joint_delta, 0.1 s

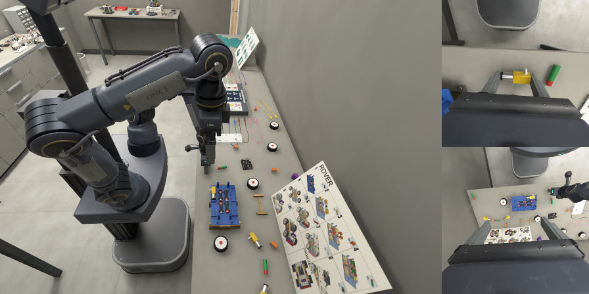R joints -20 8 1 69 -20 110 16, 386 -223 479, 0 0 -100, 0 100 0, 110. L joints -32 49 -15 117 -19 23 38, 374 67 18, 0 0 -100, 4 100 0, 62. Torso joints 524. Base. Camera 379 -607 853, 7 70 -71, 100 -5 4

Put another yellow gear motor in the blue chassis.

R517484495550541449483483 L503460511506509528492490 B500500500
